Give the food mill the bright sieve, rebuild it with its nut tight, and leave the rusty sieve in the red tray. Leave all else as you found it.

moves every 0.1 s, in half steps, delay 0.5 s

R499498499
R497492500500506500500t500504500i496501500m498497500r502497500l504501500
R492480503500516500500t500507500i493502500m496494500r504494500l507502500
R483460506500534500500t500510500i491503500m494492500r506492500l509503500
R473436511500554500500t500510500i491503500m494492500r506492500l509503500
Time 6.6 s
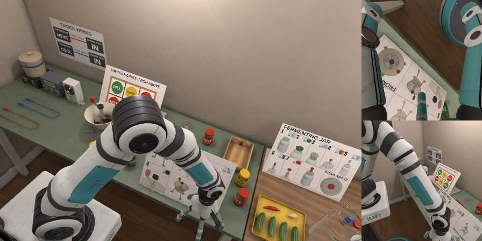C546 R543740349500600500411500546158t500410647i585472647m553573647r447573647l415472647e487594332

R465414514500574500500t500509500i490503500m494492500r506492500l510503500
R460402517500586500500t500506500i490504500m494491500r506491500l510504500
R460402517500588500500t500505500i490504500m494491500r506491500l510504500
R464410515500580500500t500505500i490504500m494491500r506491500l510504500
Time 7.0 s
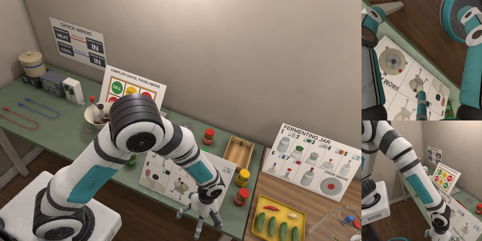C546 R542737349500600500415500553152t500416647i580474647m550568647r450568647l420474647e486593331

R472430512501562501500t500506500i490503500m494491500r507491500l510503500
R482452508500542503500t500507500i489503500m493491500r507491500l511503500
R492474503500522503500t500508500i489503500m493491500r507491500l511503500
Rt500509500i489503500m493491500r507491500l511503500
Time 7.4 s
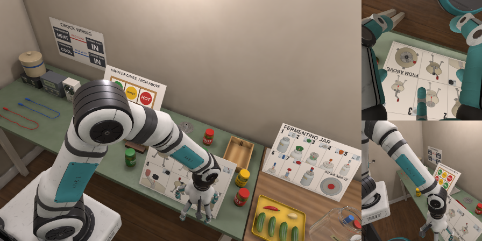C546 R535719353501600500457500590128t500426647i568478647m542558647r458558647l432478647e471584329

R500498500500502500500t500509500i489504500m493491500r507491500l511504500
Rt500509500i495502500m497496500r503496500l505502500
Rt500509500i495502500m497496500r503496500l505502500
Rt500510500
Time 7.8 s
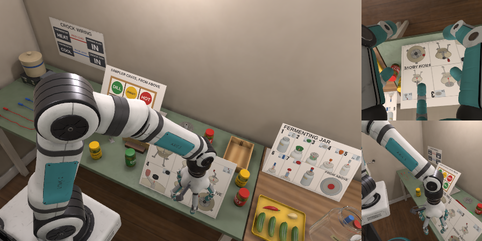C546 R530705356500600500497500600106t500434647i556482647m535547647r466547647l444482647e457579325

Rt500505500
Rt500501499i498500499m499498499r501498499
Rt500503500i500500499m500500499r500500499 B505502502
Rt500503500 B514505505
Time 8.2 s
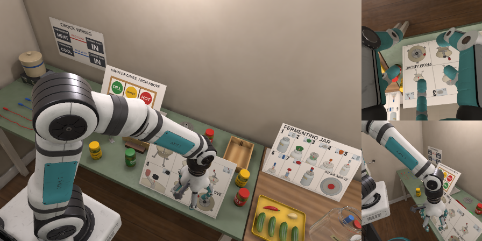C546 R530705356500600500499500600084t500445647i546485647m528539647r472539647l454485647e457579325

Ri501500500m500501500 B524508509
B532511512
B540514515
B545517517
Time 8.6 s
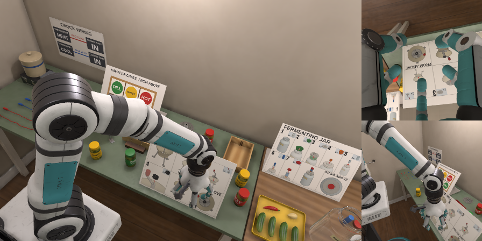C546 R530705356500600500499500600076t500452647i543486647m526536647r474536647l457486647e457579325

B549518519
B550518520
B550518520
B548517518
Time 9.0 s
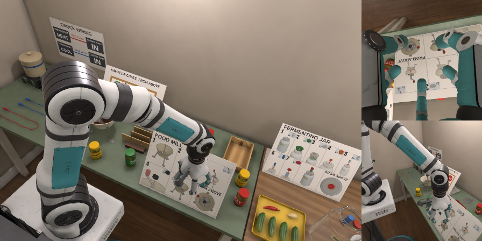C546 R530705370500600500496500600075t500455647i543486646m527537646r473537646l457486647e458579335

B544516516
B537514514
B530511512
R499498493 B521507509
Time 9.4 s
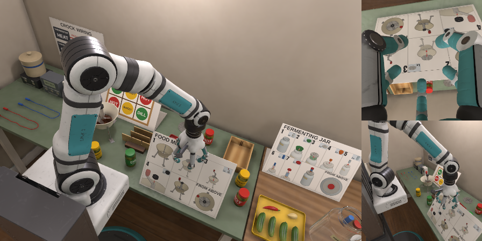C546 R528705399500600500491500600075t500455647i543486646m527537646r473537646l457486647e458579358

B511503505
hold
hold
hold
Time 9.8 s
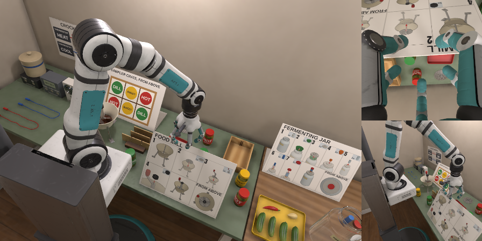C546 R526705423500600499486501599075t500455647i543486646m527537646r473537646l457486647e457579380

hold
hold
hold
hold
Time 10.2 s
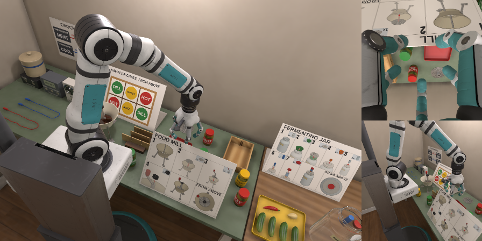C546 R525705428500600500485500599075t500455647i543486646m527537646r473537646l457486647e457579386

hold
R488498504500508500500
R474500513500518500500
R450500524500532500500
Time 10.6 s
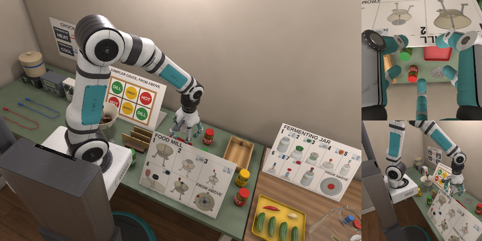C546 R525705428500600500485500599075t500455647i543486646m527537646r473537646l457486647e457579386

R429498536501548502500
R412498547501560502500
R402498550500568500500
R399498553500570500500
R400498551501570502500
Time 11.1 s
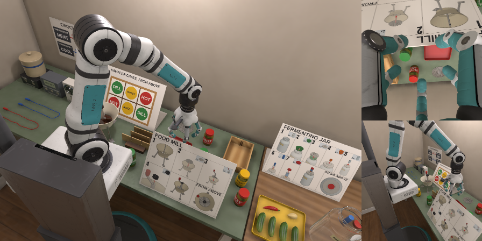C546 R523705429500600500491500600075t500455647i543486646m527537646r473537646l457486647e456578386

R402500550501568502500
R402500550501568502500
R401498553501568502500
R401498553502568503500
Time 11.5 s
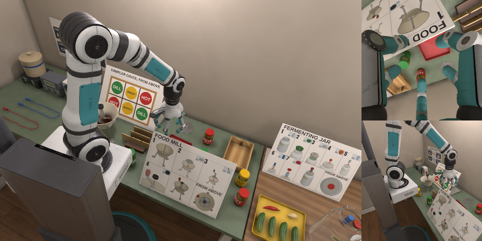C546 R505705439501600499533500594075t500455647i543486646m527537646r473537646l457486647e449577385

R401500553502568503500
R403498552501570502500
R401498553501570502500
R400498554501570502500
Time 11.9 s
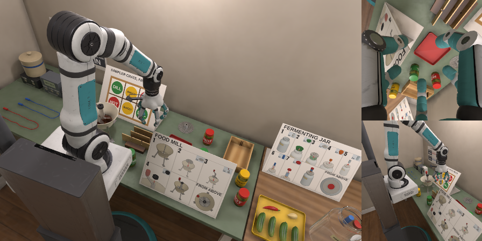C546 R484705451501600499575500566075t500455647i543486646m527537646r473537646l457486647e444576384

R400498554501570502500
R398500555501572502500
R398500555502572503500
R396498555502574503500
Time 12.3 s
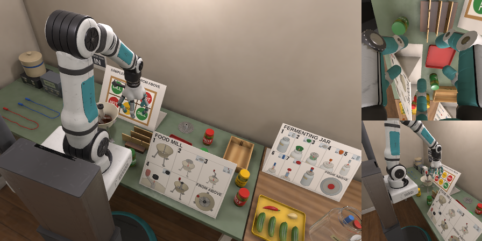C546 R462705463501600499598499520075t500455647i543486646m527537646r473537646l457486647e442577388

R396502555501574502500
R406522549501566502500
R423544541501554502500
R453552525501534502500
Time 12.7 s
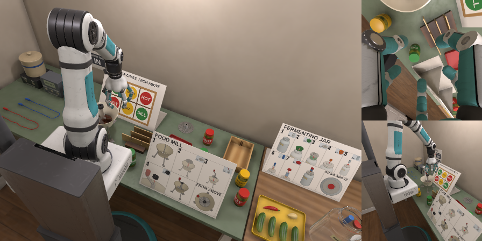C546 R440705475501600499594499467075t500455647i543486646m527537646r473537646l457486647e439578396

R480548511501516502500
R497532500
R502516496501502502500
R503506498
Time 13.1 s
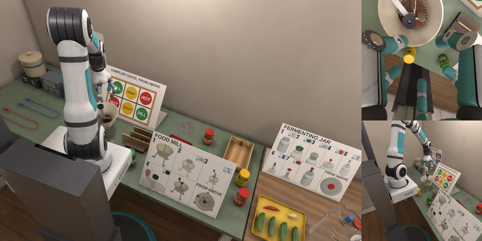C546 R418707488501600500565499424075t500455647i543486646m527537646r473537646l457486647e432583408

hold
hold
hold
hold
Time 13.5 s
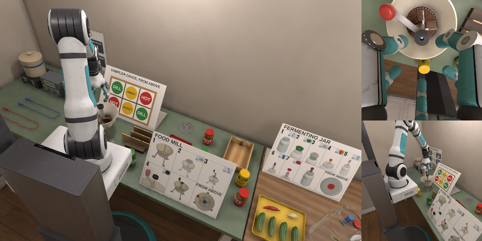C546 R412717492500600499552499414075t500455647i543486646m527537646r473537646l457486647e429587417

hold
R502496496
hold
R502496496
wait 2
R501512502500502500500t500502499i499500500m500499500r500499500l502501499
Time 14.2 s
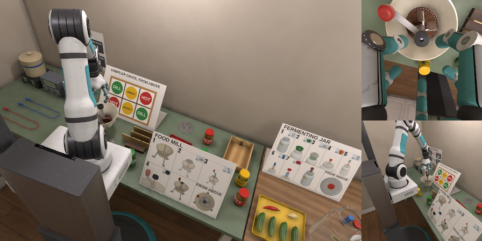C546 R412718492500600500551500414075t500455647i543486646m527537646r473537646l457486647e429587417

R502526509500506500500t500505499i496501500m498496500r502497500l506502499
R503544513500508500500t500509500i492502501m496493501r504494501l509503500
R501554514501508502500t500510500i490503500m494492500r506492500l510503500
R500556510501506502500t500504500i494502500m496495500r506492500l504501500
R501546504t500504500i495502500m497496500r503496500l504501500
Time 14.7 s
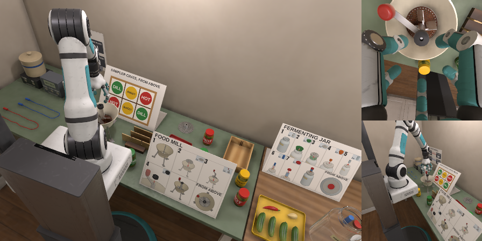C546 R412718492500600500551500414075t500455647i543486646m527537646r473537646l457486647e429587417

R503530500502502499500t500500501i499501500m499499500r501500500l501500500
R503516498t500504499i494502498m496495498r502497498l506502498
R500506497t500501500i498500500m499499500r501499500l501500500
Rt500503499i496501499m498497499r502497499l503501499
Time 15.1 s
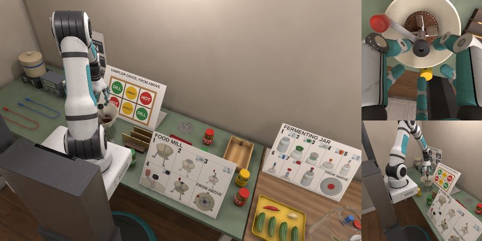C546 R412727494500600500547500412061t500463646i537488647m523532647r477532647l465489647e428592424

Rt500506498i492503497m495493497r505493497l508502497
Rt500502501i499501501m499499501r500499501l501500501
Rt500503501i498501501m499498501r501499501l502501501
Rt500502501i499500502m500499502r500500502l500500502
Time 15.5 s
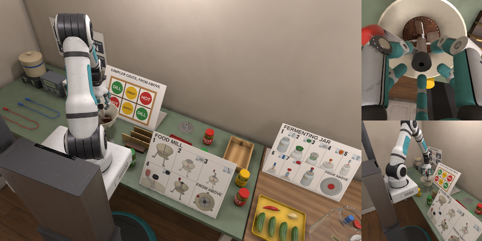C546 R412735496500600500545500411053t500466647i533490646m520528646r480528646l468490646e427595429

Rt500505501i496501501m498497501r502497501l503501501
Rt500505500i496501500m497496500r502497500l504501500
Rt500505500i495502500m497496500r503496500l505502500
Rt500506500i494502500m496495500r503496500l505502500
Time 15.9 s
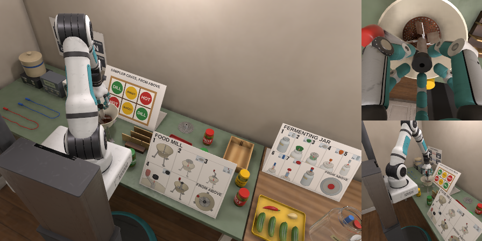C546 R412735495500600500545500411041t500471645i526492645m516523645r483523644l474491645e426596429

Rt500505500m497496500r503496500l505502500
Rt500500499i499500500m499499500r503496500l505502500
Rt500503499i497501499m498497499r501499500l503501499
Rt500508496i490503495m494491495r505494496l509502495
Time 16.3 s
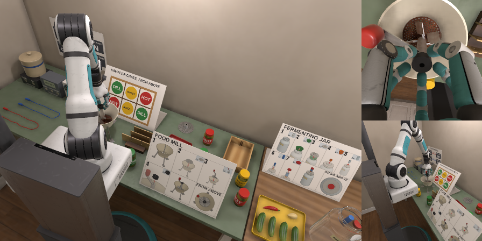C546 R412735495500600500545500411037t500475647i525492647m516521647r484522647l475492647e426596429

Rt500512496i485505493m491488493r507490494l513504493
Rt500511495r507490494
Ri487504493
Rm492488493
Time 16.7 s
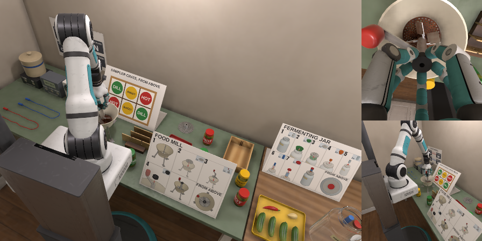C546 R412735495500600500545500411030t500478647i522493648m514519648r486519647l478493648e426596429

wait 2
R502498496500456500500
R501498494500412500500
R501498494500396500500m494486493r509491494l513505493
R501498494500394500500t500512494i483499492m495483492r514492493l513510492
R501496494500394500500t500513493i480496491m497480491r517493492l512514492
R501496494500392500500i480495491r517494492l511515492
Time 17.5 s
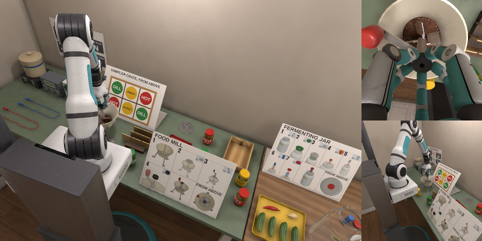C546 R412735496500600500548500412028t500479647i520494647m513519647r487518647l479493647e426596429

R502498496500394500500m494481490
R502498499500394500500m491482490r512490492l512510492
R502498499500396500500m489483490l512507493
R500498497500396500500i480503490m487485490r509488492l513504493
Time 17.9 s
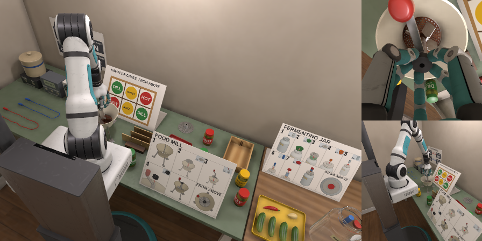C546 R412735495500600500595500470027t500479647i521498646m510520647r484515646l482490646e426596429

R500498497500394500500
R500498497500394500500i481505490m486485490r508487492l514503493
R502498496499396498500
R502498496499396498500l515503492
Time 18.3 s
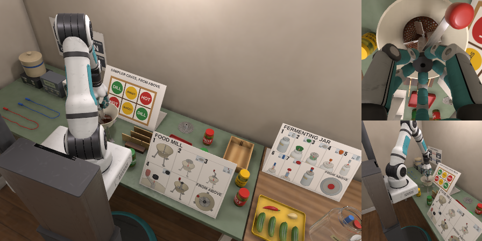C546 R412735495500600500588500547027t500480647i521492647m516517647r490519646l480497646e426595429

R502498496500396500500
R502498496500396500500
R502498496500396500500
R502498496499394498500
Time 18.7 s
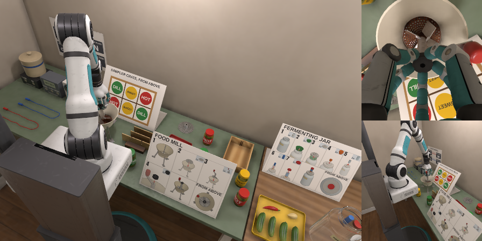C546 R412735495500600501529499596027t500480647i520493647m515518647r488518646l480495646e427595429

R502498496499394498500
R502498496500396500500
R502498496500396500500
R502498496500396500500
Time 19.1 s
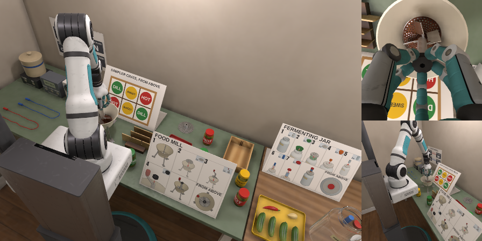C546 R412735495500600501454499589027t500480647i520494647m514518647r487518646l480495646e427595429

R502498496500396500500r512488492l516503492
R502498496500394500500
R502498496500394500500
R502498496500396500500
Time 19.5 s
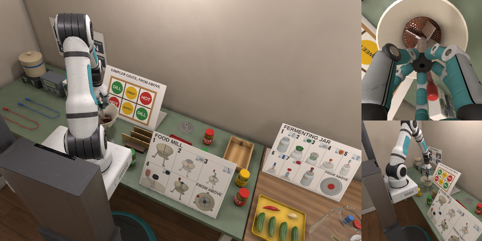C546 R413735495500600500405500530027t500480647i520494647m514518647r487518646l480494646e427595429

R502498496502396499500
R502498496502394499500
R502498496500396500500
R502498496500424500500
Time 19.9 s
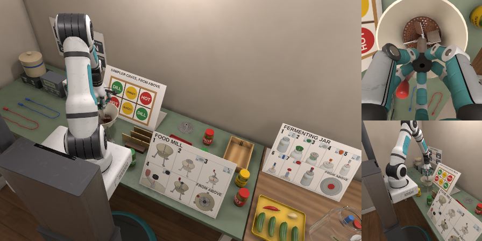C546 R412735495500600500411500454027t500479647i520494647m513518647r487518646l480494647e427595429

R502498496500464500500
hold
hold
Rt501513494i483503491m489486490r511490492l515504492
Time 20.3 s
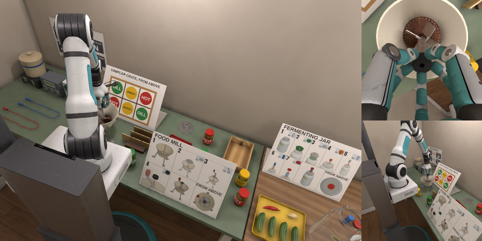C546 R412735495500600500470500405027t500479647i520494647m513518647r487518646l480493647e427595429

Rt500506497i491501496m494493496r506495496l507502496
R501498494t500499500i499500500m500500501r500500501l501500500
R501498494500502500500i501500500m501500500r500501500l499500500
R502500496500508500500m501501500r500501500
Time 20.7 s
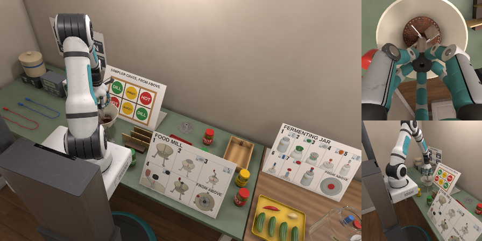C546 R412735495500600500495500400027t500479647i520494647m513517647r487517646l480493647e427595429

R502500496500544500500t500500499i500500499r500501499
R502500496500584500500t500499499i501500499m501502499r499502499l499500499
R502498496500602500500t500495499i505499499m502504499r497504500l496498499
R502498496500604500500t500493499i507499499m503505499r496505500l494497499
R502498499500604500500i505499500m502504500r497504501
R502498499500604500500t500498500r499502500l498499500
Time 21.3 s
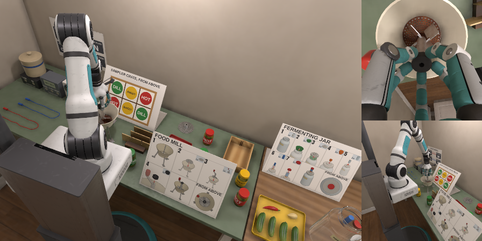C546 R412735495500600500488500401031t500477647i522493647m515519647r486519646l478493647e427595429

R502498499500604500500
R500496497500604500500t500501500
R500496497500604500500t500501500
R500498497500604500500
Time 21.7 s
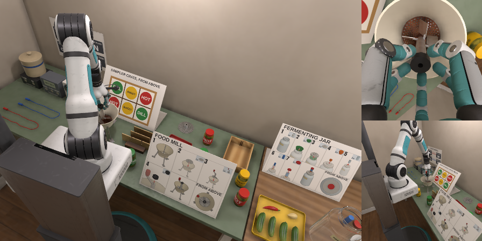C546 R412735495500600500424500435040t500471646i527492646m517522646r484523646l473491646e427595429

R502498499501604502500
R502498499501604502500
R502498496500604500500
R500498497500604500500
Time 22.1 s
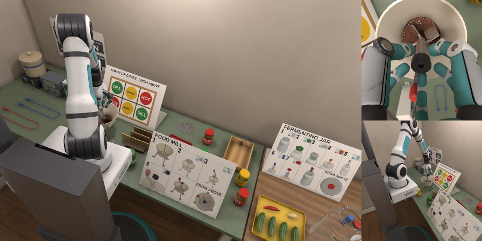C546 R412735495500600500400500507043t500470646i528491646m517524646r483524646l472491646e427595429

R500498497500604500500
R502498499500604500500
R503498498500604500500
R503498498500606500500
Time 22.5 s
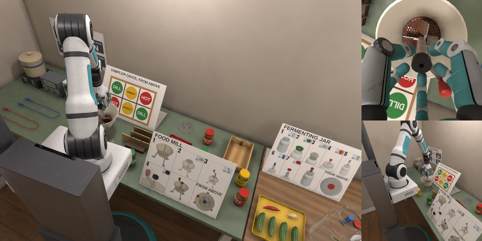C546 R412735495500600500434500576042t500471646i528491646m517524646r483524646l472491646e427595429

R500498497500606500500
R500498497500604500500
R500498497501604502500
R502498499501604502500
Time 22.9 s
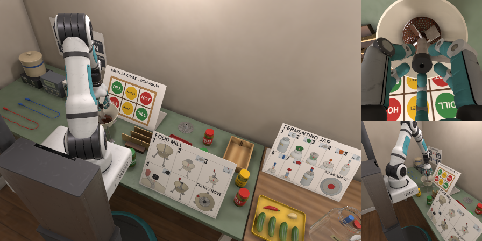C546 R412735495500600500507500600042t500471646i528491646m517524646r483524646l472491646e426595429

R503498498500604500500
R502498496500604500500
R500498497500604500500
R500498497500604500500
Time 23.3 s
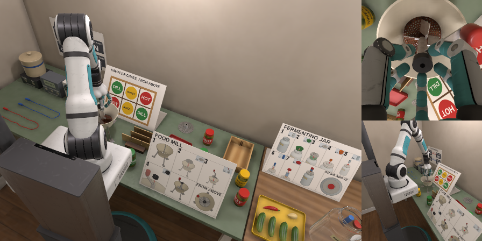C546 R412735495500600500575500566042t500471646i528491646m517524646r483524646l472491646e426596429

R500498497500604500500l499500500
R500498497500604500500t500503500i496501500m498497500r502497500l503501500
R502496499500604500500t500504500m497496500
R503498498502576499500t500504500i495501500
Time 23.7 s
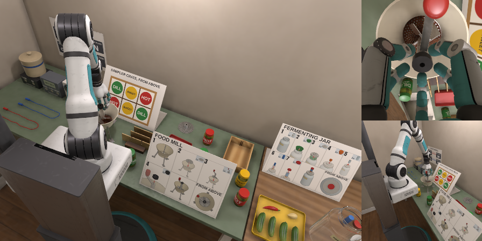C546 R412735495500600500600500493042t500471646i528491646m517524646r483524646l472491646e427595429

R503498498502534499500t500504500i495501500m497496500r502497500l504501500
Rt500504500i495501500m497496500r502497500
Rt500499500i495502500m497496500r502497500l503501500
R500498497500472500500i499500500m498498500r502497501l504501501
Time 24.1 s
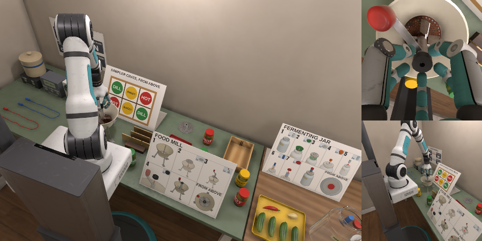C546 R412735495500600500566500425040t500472646i527492647m516523647r484523646l473491646e427596429

R500498497500430500500m500500499r502496501
R500498497500404500500t500503499i495501498m498496498r502498499l502501499
R500498497500396500500t500508497i488503494m494490495r505493495l508503495
R500498497500396500500t500512495i481505490m490485491r509488491l513505491
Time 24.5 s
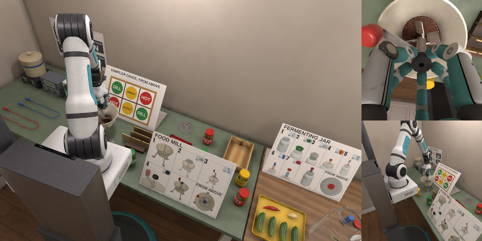C546 R412735495500600500546500411031t500476647i522493647m513518647r486519646l477492646e427595429

R500498497500396500500t500511495i480505490m490485490r510487491l514506491
R500496497500394500500i481504490
R500496497498394501500m491485491r509488492l513506493
R499496496498396501500
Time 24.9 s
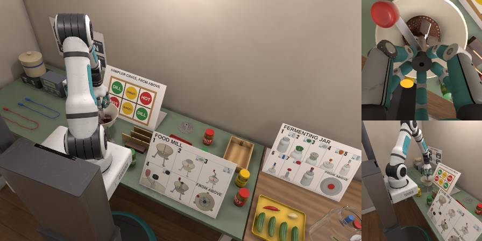C546 R412735495500600500584500446029t500476646i523494647m512518647r487517647l479492647e426595429

R501496494500396500500
R501496494500396500500
R501496494500396500500
R501496494500396500500
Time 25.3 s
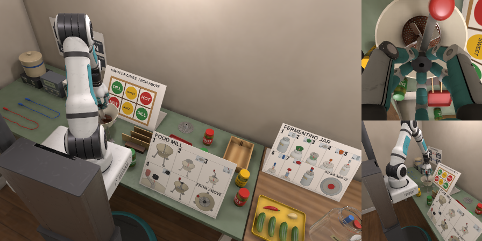C546 R412735495500600500598499522027t500478646i521495647m511518646r487517646l480492645e426595429

R501496494500396500500
R501496494499396498500
R501496494499396498500
R501496494500394500500
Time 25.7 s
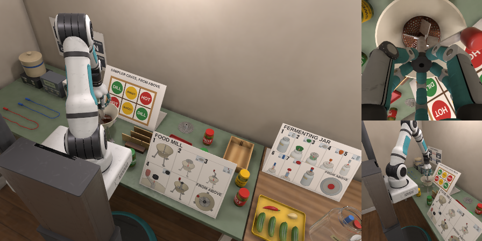C546 R412735495500600500554500584027t500478645i521495647m511518646r487517646l480493646e427595429

R503496495500394500500i482502491m492484490r510488491l513507492
R503496495500396500500
R502496496499396498500
R502496496499396498500
